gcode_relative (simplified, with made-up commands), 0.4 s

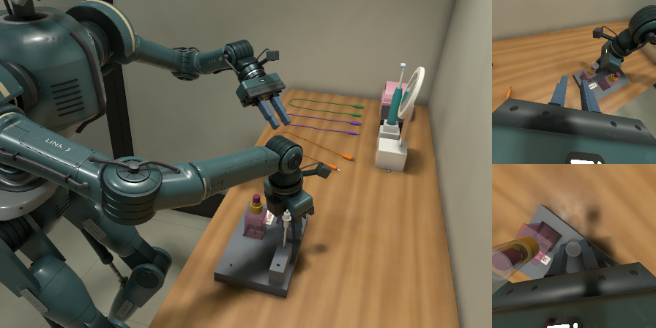R 582 -11 45, 14 15 -98, 72 -70 0, 26. L 517 179 209, 62 -52 -58, -65 -76 -1, 25. Base. Camera 625 -741 662, -17 83 -53, 98 21 2

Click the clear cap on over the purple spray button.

T1 G91 G1 X0.0 Y0.1 Z13.0 A0.0 B0.0 C0.0 S18.1
